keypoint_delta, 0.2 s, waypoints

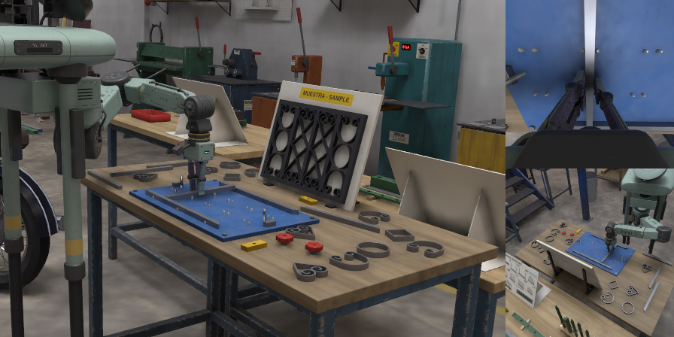R -142 482 1855, 1 100 2, 60 0 -80, 14. Base. Camera 1359, 1 22 98, 100 -4 0

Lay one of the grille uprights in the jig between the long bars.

R503503501505500488488500510 B500500500
